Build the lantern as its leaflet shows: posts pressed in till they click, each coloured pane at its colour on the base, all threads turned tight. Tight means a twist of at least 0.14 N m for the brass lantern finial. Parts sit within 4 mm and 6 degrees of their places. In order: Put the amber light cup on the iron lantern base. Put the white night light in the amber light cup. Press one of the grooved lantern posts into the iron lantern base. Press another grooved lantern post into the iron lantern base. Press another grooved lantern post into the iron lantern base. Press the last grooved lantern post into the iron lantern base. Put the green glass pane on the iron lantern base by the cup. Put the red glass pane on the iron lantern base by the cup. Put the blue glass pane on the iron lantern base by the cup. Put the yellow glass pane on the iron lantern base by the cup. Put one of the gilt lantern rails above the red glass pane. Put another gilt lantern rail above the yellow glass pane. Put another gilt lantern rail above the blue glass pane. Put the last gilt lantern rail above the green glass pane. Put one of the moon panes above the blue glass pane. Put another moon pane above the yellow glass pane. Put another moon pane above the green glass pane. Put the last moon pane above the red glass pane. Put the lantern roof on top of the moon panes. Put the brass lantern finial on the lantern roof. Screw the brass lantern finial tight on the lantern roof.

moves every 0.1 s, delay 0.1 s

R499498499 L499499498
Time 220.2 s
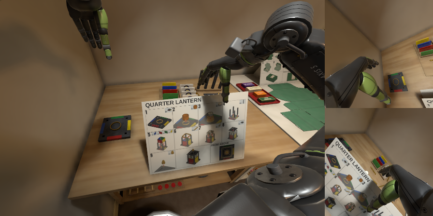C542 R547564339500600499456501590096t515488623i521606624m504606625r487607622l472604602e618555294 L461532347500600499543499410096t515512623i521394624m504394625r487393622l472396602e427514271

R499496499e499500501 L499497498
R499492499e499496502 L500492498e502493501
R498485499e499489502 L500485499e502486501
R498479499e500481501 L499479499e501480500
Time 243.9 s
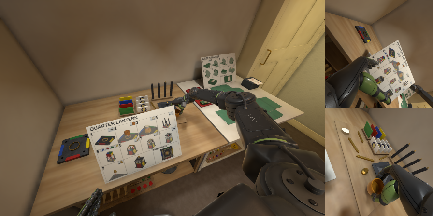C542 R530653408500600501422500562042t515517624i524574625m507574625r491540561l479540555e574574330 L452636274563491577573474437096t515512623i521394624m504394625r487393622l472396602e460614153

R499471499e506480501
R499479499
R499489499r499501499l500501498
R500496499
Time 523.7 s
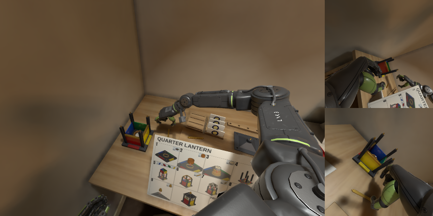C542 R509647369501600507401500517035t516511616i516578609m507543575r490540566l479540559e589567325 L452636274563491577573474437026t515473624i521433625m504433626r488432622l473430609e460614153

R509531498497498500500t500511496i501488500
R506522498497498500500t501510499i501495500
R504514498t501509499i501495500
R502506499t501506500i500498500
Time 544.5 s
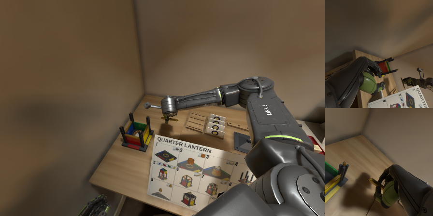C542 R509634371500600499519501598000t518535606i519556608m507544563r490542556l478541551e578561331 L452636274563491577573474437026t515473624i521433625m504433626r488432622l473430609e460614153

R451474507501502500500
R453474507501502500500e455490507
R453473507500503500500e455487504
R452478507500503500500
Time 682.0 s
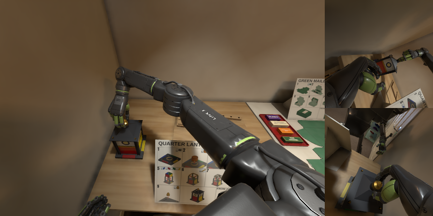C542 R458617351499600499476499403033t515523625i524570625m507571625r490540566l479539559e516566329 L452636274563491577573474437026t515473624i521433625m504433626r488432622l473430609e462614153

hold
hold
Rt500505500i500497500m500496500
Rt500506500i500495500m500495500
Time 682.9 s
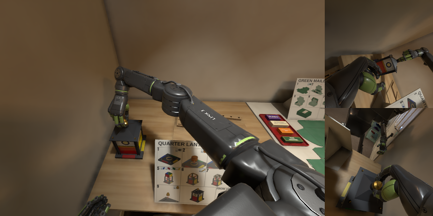C542 R458617352500600500476500403024t515529625i524567626m506567626r490540566l479539559e515565329 L452636274563491577573474437026t515473624i521433625m504433626r488432622l473430609e461614153

R501499500501514500500t501508498i499495499m500495498r500500497e523499511
R501498500501531500500r500500497l501501498
R503498500500542501500m500495499l500500498
R503498500500547501500r500500497l500500498e560502514
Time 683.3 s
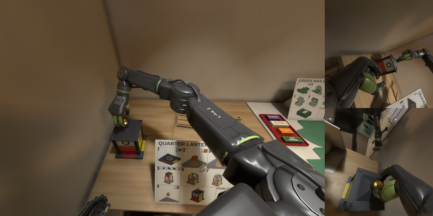C542 R458617352501600501455501411021t515531624i524567625m506566625r491540562l479540556e525565333 L452636274563491577573474437026t515473624i521433625m504433626r488432622l473430609e461614153

R502498500500549501500i499495499r499500497l500500498
R501498500500549502500e548491505
R501498500500547502500i499494499r500501497l500501498e539482502
R501498500499541501500 Le499500500
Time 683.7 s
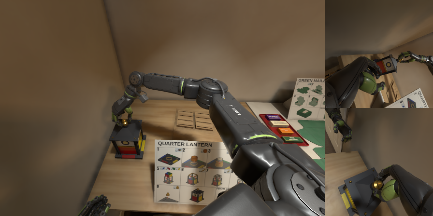C542 R458617352501600501411502454021t515531624i524567625m506566625r490540559l479540554e548564336 L452636274563491577573474437026t515473624i521433625m504433626r488432622l473430609e461614153

R500498500500537501500e514477500
R500498500500535501500t500507498r500501499l500501499
R501498500500534501500e505488499
R501498500500534501500 Le498502499
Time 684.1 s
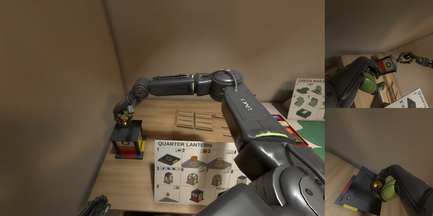C542 R458618352501600500402501520021t516530624i524567625m506566625r490541557l478541552e555556336 L452636274563491577573474437026t515473624i521433625m504433626r488432622l473430609e461614154

R501498499500536500500r499501499e493498500
R500498500500541500500 Le502498501
R500499499500545500500
R500498500500548500500
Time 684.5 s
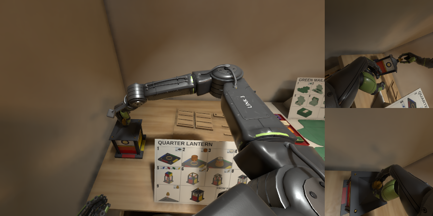C542 R458617351500600500427501568021t515530624i524566625m506565625r490542556l478542551e552553336 L452635274563491577573474437026t515473624i521433625m504433626r488432622l473430609e460613153

R500499499500550500500
R501498499500550500500
R501498499500544500500
R501498499500525500500
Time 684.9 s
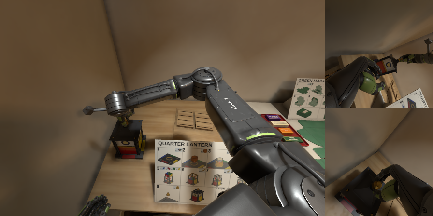C542 R458617351500600500492500600021t515530624i524566625m506565625r490543556l478542551e536555335 L452636274563491577573474437026t515473624i521433625m504433626r488432622l473430609e461614153

R502498499500508500500
hold
hold
hold
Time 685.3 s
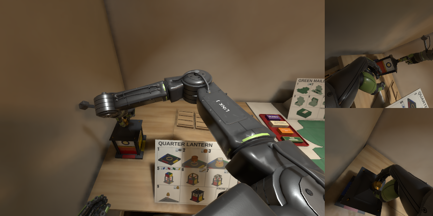C542 R458617351500600500514500599021t515529624i524566625m506565625r490543556l478542551e531557334 L452636274563491577573474437026t515473624i521433625m504433626r488432622l473430609e461614153

R501498500500480499500i500497499m500498499e518494504
R501498501500459499500t500504499i500499499m500499499
R502498501501452500500t500499500i500501500m500501500e541495506
R502498501501451501500t499497500i500502500m500503500
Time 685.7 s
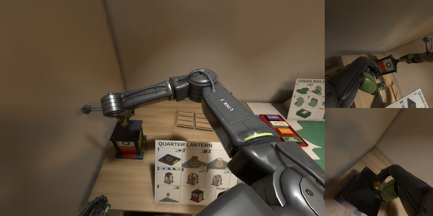C542 R458618351501600499485501599021t516529624i524566625m506565625r490543556l478542551e538556336 L452637274563491577573474437026t515473624i521433625m504433626r488432622l473430609e462614154

R501498500500452501500t499496500i500505501m500505501e539499502
R500499500500452500500i500504500 Le500499500
R500500500500457500500m500503500e520494499
R500500500500463501500t500498500r500498503l500500502
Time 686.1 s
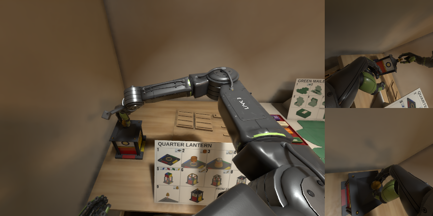C542 R458618351501600500430501571028t515526624i524570626m506568625r490543556l478542551e552555336 L452636274563491577573474437026t515473624i521433625m504433626r488432622l473430609e461614154

R499497500500468502500i500499500r500498506l500499503
R500498499500481501500i500499500r500498506
R500499500500493501500r500500503l501498505
Rr500500502l501499503
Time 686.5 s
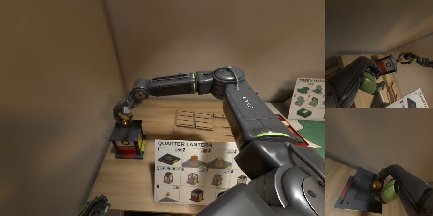C542 R458617352500600501403500525032t515524624i524570625m506570625r490540561l478541554e555555336 L452636274563491577573474437026t515473624i521433625m504433626r488432622l473430609e460614153

R500499499r500500502l500500503
Rl500500502
Rr500500502
Rt500504500i500495500m500496500r500500502l501499502
Rr500500502
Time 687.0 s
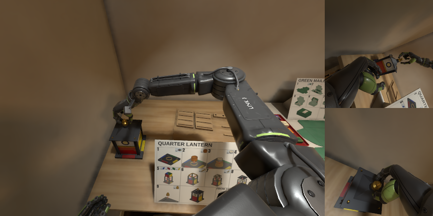C542 R458617352500600500403500524032t515524624i524570625m506570625r490540564l478540558e556555336 L452636274563491577573474437026t515473624i521433625m504433626r488432622l473430609e460614153

Rt500504500i500495500m500496500
Rt500504500i500500499m500496500
Rt500504500m500496500
Rt500499500m500496500
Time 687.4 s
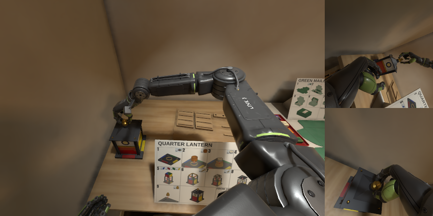C542 R458617352500600500403500524024t515527624i524567626m506565625r490540566l479539560e556555336 L452636274563491577573474437026t515473624i521433625m504433626r488432622l473430609e461614153

Rt500501500m501500500
Rt501511497i499494499m500495498r500500499l500500499
Rt502523493i498489498m500490496r500500497l500500497
Rm499490496l501500497
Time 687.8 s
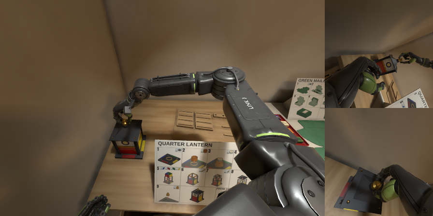C542 R458617352500600500403500524021t515530624i524567625m506563625r490540566l479539559e556555336 L452636274563491577573474437026t515473624i521433625m504433626r488432622l473430609e461614153

R500499499500501500500t502521493i499489497m499490496r500500497
R500498499500507500500t502521493i499488497r500500497l501501497
R500498499500513500500
R500498499500515500500r500500497e496492500
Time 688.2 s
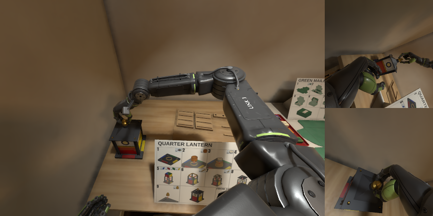C542 R458617352500600500405500531018t514531624i524566625m506562625r490540562l479540555e556555336 L452636274563491577573474437026t515473624i521433625m504433626r488432622l473430609e460614153

R500498499500516500500t504521492r500501497l500500498
R500498499500516500500
R501499499500516500500t505522492r500501497l500500498
R501498499500516500500m500491496l500501498
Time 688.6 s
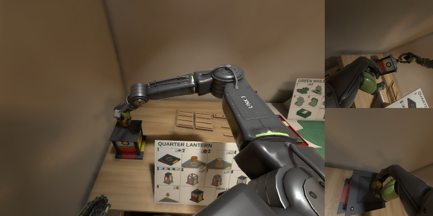C542 R458618351500600500415500553018t513531624i524566625m506562625r490541559l479540553e554553336 L452636274563491577573474437026t515473624i521433625m504433626r488432622l473430609e461614153

R500498499500516499500t505523492i498488496r500501498
R500498498500515499500m500490496e491497500
R500498498500515500500t505524491i497487496r500501499l500501499
R500498499500516500500r499502499
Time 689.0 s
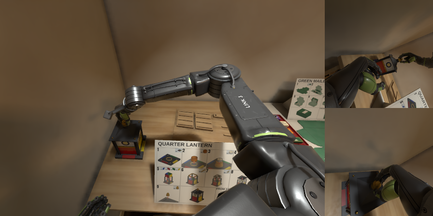C542 R458618351500600500430500571017t514531624i525566625m506561625r490542556l478541551e552553336 L452636274563491577573474437026t515473624i521433625m504433626r488432622l473430609e461614153

R500498499500516500500t505525491
R501498499500516500500t505527489i498486495m500489495e487495499
R501498499500516499500t506529488i498485495
R500498499500516499500
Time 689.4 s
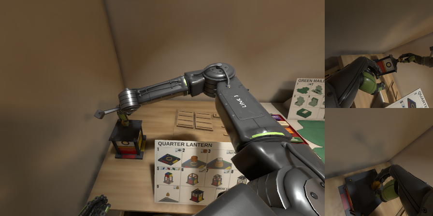C542 R458617351500600500449500586017t513531624i524565625m506561625r489543556l478542551e547552336 L452636274563491577573474437026t515473624i521433625m504433626r488432622l473430609e461614153

R500498499500516500500m499488494
R501498499500516500500
R501498500500515500500
R501498500500511500500t510528488
